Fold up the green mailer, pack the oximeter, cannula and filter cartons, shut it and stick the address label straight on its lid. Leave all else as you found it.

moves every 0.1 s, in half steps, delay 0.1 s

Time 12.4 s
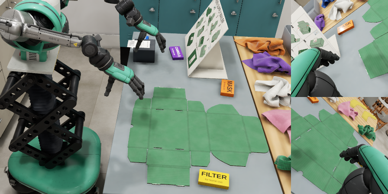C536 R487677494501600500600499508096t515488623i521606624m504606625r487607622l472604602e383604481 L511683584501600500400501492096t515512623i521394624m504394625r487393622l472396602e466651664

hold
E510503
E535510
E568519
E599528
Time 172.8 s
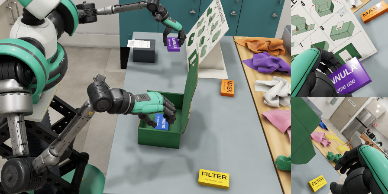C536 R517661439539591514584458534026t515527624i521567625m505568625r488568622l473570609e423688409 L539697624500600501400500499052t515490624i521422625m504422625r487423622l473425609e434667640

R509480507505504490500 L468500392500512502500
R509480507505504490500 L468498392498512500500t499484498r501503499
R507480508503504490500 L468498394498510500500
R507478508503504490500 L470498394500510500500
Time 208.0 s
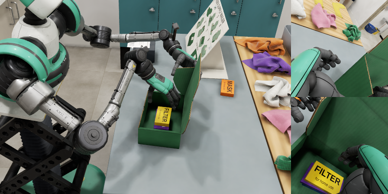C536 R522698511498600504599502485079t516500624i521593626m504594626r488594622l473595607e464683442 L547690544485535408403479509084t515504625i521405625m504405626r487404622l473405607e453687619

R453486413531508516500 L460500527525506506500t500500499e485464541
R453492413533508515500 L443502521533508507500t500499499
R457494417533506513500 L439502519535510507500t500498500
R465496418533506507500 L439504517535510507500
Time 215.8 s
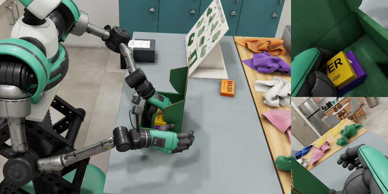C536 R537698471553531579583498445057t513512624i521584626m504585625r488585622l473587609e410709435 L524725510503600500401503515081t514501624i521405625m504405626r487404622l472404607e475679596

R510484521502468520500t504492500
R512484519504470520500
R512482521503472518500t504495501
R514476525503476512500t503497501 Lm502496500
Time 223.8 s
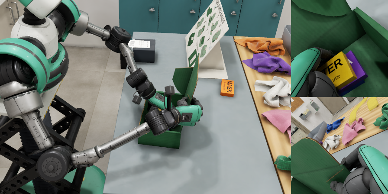C536 R547682491512525596598512485003t516529623i521547624m505547624r488547620l473549609e439697429 L524725510501600499401501515079t515500624i521406626m504406624r487404622l472404607e476679596

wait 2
Rt499537483 L502484500
R502522500 L500464500
L502440498t500501500i500499500
Rt505539481i498480489m501489494r501497499 L498428500500500498500
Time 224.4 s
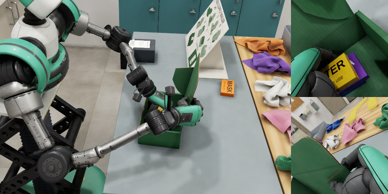C536 R547682491512524596598512485003t516529623i521547624m505547624r488547620l473549609e439697429 L524722510500600500401500515079t515500624i521406626m504406625r487404622l472404607e476678596

R498522500 L496432500m500499500
L498466500t500501500
Rt503538481i498478487
Rm503488492
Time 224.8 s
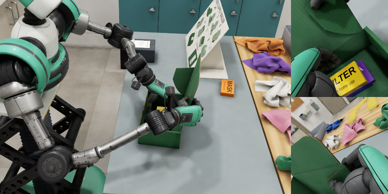C536 R547682491512525596598512485003t517530623i520548625m503547625r488547620l473549609e439697429 L523710510501600500401501515080t515501624i521405626m504405626r487404622l472404607e478675596

R498520500 L502500500
L498488500
L494452500
R498522500 L488420501500500502500
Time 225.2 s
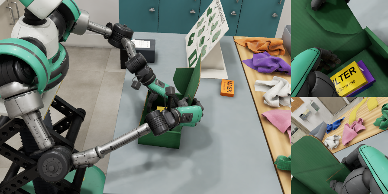C536 R547683491512525596598512485003t518530623i521548624m503547625r488547620l473549609e439697429 L523709510501600500401501515081t515501624i521405626m504405625r487404622l472404607e478674596

Rt501538482i498478488m502487493 L486402501
L484400501e521458488
L484400501502500502500
L488402501
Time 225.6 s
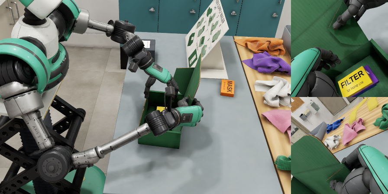C536 R547683490512525596598512485003t518530623i521548625m504547625r488547620l473549609e439697429 L520690510501600499401501515081t515501624i521405626m504405625r487404622l472404607e482668595

L498408500500502500500e519452484
L512412497500502496500e519432492
L534418493499502492500e517434491
L553424490499500488500e513448485
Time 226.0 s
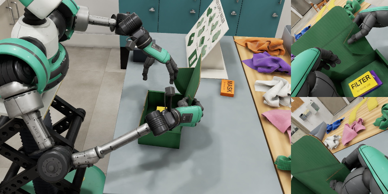C536 R547683490512525596598512485003t518530623i521548625m505547625r488547620l473549609e439697429 L519670510502600500401502515081t515501624i521405626m504405625r487404622l472404607e486657592

L565428487497500486500
Rt500537482m501487491 L567428487497502486500
L567428487497502484500
L559436489497502486500
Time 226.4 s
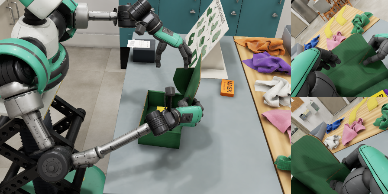C536 R547683490512525596598512485003t518530623i521548625m504547625r488547620l473549609e439697429 L531654508510599498402511516081t515501624i521405626m504405625r487404622l472404607e488647588

L536464493
L512490497500500496500
hold
Rt499537482m502486491
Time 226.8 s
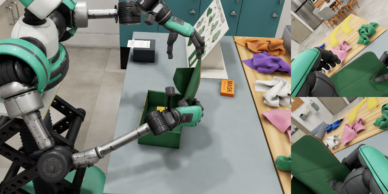C536 R547683490512525596598512485003t518530623i521548625m504547625r488547620l473549609e439697429 L539645507516599497403517517081t515501624i521405626m504405625r487404622l472404607e489642585

hold
L502502500
hold
L504504498
hold
Rt498537482i498477487
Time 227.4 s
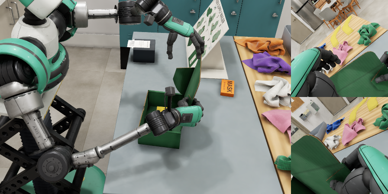C536 R547683490512525596598512485003t517530623i521548625m504547625r488547620l473549609e439697429 L539645507517598497403517516081t515501624i521405626m504405625r487404622l472404607e489642585

hold
Lt500499500m500501500l500501500
L532502495t500493500i500505500m500506500r500506500l500506502
L573502488t500488500i500511500m500512500r500511500l500509502
L601504484t500488500m500512500r500511500l500510502
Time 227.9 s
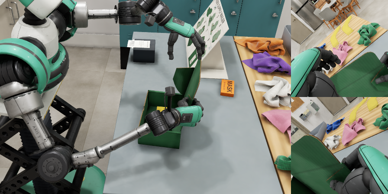C536 R547683491512525596598512485003t517530623i521548625m504547625r488547620l473549609e439697429 L541645506517598497403517516078t515500624i521406626m504406625r487405622l473406607e489642584

L605506482t500490500i500510500m500510500r500510500l500508501e502478456
L587520485t500496500i500504500r500505500l500505500
Rt503538481i498478488m501488493 L563538491t500497500i500504500r500504500l500503500
L532552495t500495500i500503500m500502500
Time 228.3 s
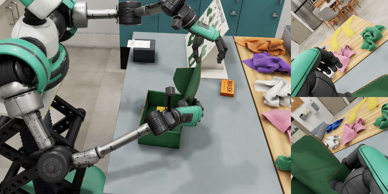C536 R547683490512524596598512485003t517530623i521548625m504547625r488547620l473549609e439697429 L561647503516599498403516516053t515487624i521419626m504419626r487418622l473417609e490639575

L504554500t500501500i500501500m500501500r500501500
L478536504t499500500i500501500
L458514507t500502500
L450508508t500503500
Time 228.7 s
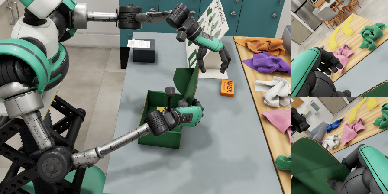C536 R547683490512525596598512485003t518530623i521548625m505547625r488547620l473549609e439697429 L563656503517599497403517516047t515483624i521420626m504421626r487420622l473418609e490644576

L450508508t501504500
L454512506t500506500
L456518506t500507500
L462530505t500508500e496512524
